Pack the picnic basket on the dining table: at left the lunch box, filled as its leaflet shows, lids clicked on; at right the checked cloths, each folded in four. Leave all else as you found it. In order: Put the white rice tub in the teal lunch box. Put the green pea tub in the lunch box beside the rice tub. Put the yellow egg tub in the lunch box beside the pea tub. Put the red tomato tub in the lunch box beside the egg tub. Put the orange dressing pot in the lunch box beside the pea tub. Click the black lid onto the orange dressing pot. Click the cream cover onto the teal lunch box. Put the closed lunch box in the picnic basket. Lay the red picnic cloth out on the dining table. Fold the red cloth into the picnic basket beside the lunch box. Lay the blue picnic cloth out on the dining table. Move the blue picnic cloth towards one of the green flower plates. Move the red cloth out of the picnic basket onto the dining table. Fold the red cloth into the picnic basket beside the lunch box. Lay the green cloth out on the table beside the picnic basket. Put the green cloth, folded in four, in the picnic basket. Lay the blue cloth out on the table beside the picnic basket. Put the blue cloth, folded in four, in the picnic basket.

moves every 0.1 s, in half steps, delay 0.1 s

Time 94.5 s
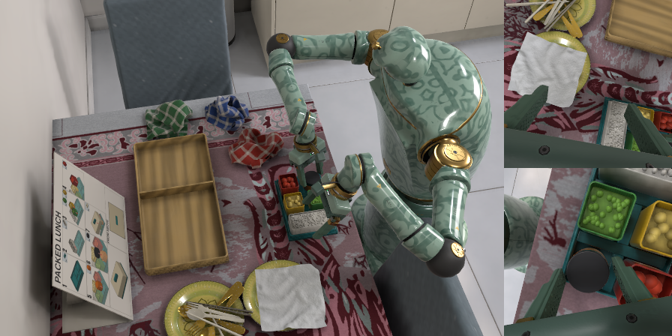C552 R544896550517596480425500434061e521833631 L537851483451586491480499598100e614831442

R502466500
R501456504500498502500
R502450509500494502500
R503450515502490502500
R502452521501486504500
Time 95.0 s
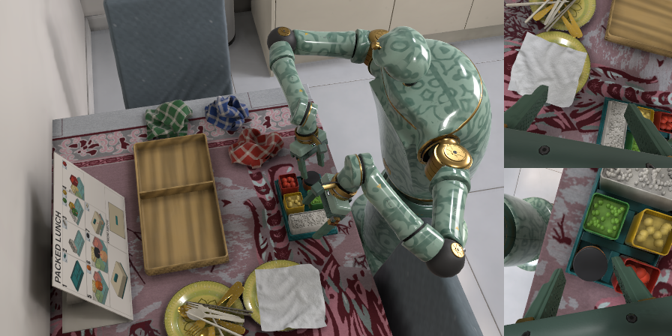C552 R545885551517597480427499432061e521826633 L537851483451586491480499598100e614831442

R502454527501480504500
R503456535503474507500
R501458541505470507500
R501460545505468507500
R500462547502468509500
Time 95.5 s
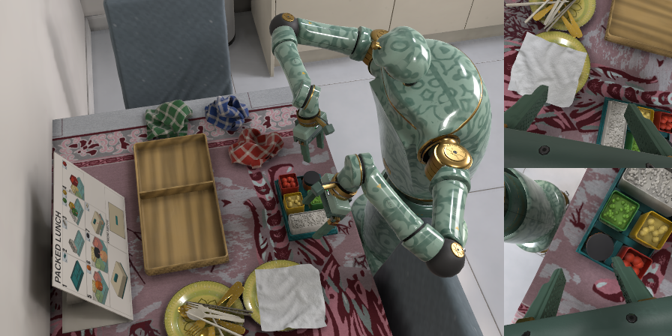C552 R545873560515598486443497418061e524816640 L537851483451586491480499598100e614831442

R500462547502468509500
R501460545504466509500
R501460545505466507500
R500460547505468507500
R500462547504468509500
